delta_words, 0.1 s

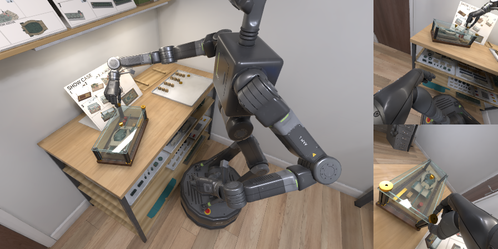R -396 677 859, -2 100 -4, -9 -4 -100, 14, tips 15 26 124, 15 65 126, 7 45 69, -10 41 62, -22 41 55. L 89 750 438, 14 66 74, 98 -21 1, 96, tips 15 12 123, 21 -106 124, 4 -106 125, -13 -107 122, -28 -104 102. Base. Camera 804, 0 70 71, 100 -1 0

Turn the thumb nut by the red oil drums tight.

R right 0 open 4t495498499i505502499m500500499r500500500l500500500 L right 0 B500500500
